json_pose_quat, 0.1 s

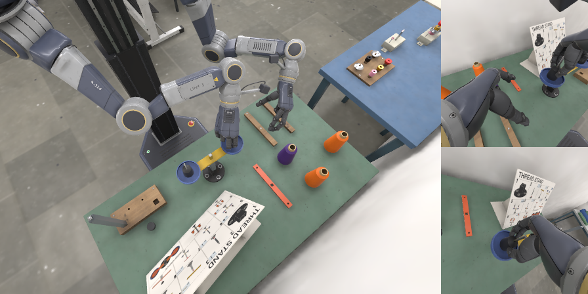R 454 113 214, 1 0 -100, 74 -67 1, 25, tips 14 27 124, 24 68 125, 6 67 125, -10 40 63, -21 39 57. L 454 274 202, -16 -59 -79, -96 27 0, 96, tips 15 11 124, 24 -103 125, 6 -104 125, -10 -40 66, -22 -39 60. Base. Camera 699 -112 900, -33 23 -92, 61 79 -1
{"right": {"position": [0.454, 0.113, 0.214], "rotation": [0.002, 0.914, 0.406, 0.004], "gripper": 0.025, "thumb": [0.014, 0.027, 0.124], "index": [0.024, 0.068, 0.125], "middle": [0.006, 0.067, 0.125], "ring": [-0.010, 0.040, 0.063], "little": [-0.021, 0.039, 0.057]}, "left": {"position": [0.454, 0.274, 0.202], "rotation": [0.256, 0.573, -0.753, 0.196], "gripper": 0.096, "thumb": [0.015, 0.011, 0.124], "index": [0.024, -0.103, 0.125], "middle": [0.006, -0.104, 0.125], "ring": [-0.010, -0.040, 0.066], "little": [-0.022, -0.039, 0.060]}, "base": [0.000, 0.000, 0.000]}

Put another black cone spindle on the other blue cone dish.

{"right": {"position": [0.453, 0.113, 0.213], "rotation": [0.004, 0.974, 0.226, 0.003], "gripper": 0.022, "thumb": [0.014, 0.028, 0.124], "ring": [-0.010, 0.041, 0.059], "little": [-0.021, 0.041, 0.053]}, "left": {"position": [0.454, 0.275, 0.202], "thumb": [0.015, 0.010, 0.124], "index": [0.024, -0.105, 0.125], "middle": [0.006, -0.105, 0.125], "little": [-0.021, -0.039, 0.060]}}
